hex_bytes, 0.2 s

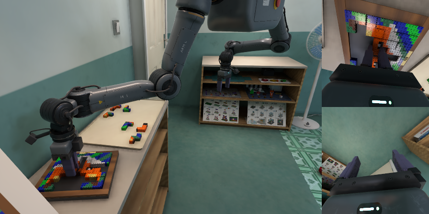R 419 451 1326, 0 100 0, -72 0 -69, 94. L -299 444 517, -1 100 0, -4 0 100, 19. Base. Camera 481, -1 40 91, 100 2 0

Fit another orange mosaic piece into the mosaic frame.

800800800800800800000800800826800800800E69800800800
